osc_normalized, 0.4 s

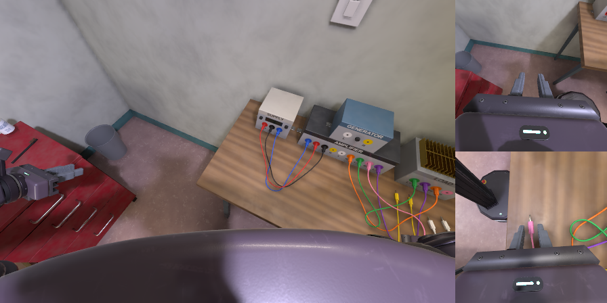R 118 -494 812, 21 47 -85, 91 -41 0, 27. L 384 454 986, 65 -31 -70, -43 -90 1, 27. Base. Camera 121 -4 1478, 53 -3 -85, -6 -100 0

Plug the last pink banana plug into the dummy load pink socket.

[-0.001, 0.006, -0.087, 0.005, 0.000, 0.008, 0.51, 0.000, 0.000, 0.000, 0.000, 0.000, 0.000, 0.51, 0.000, 0.000, 0.000]
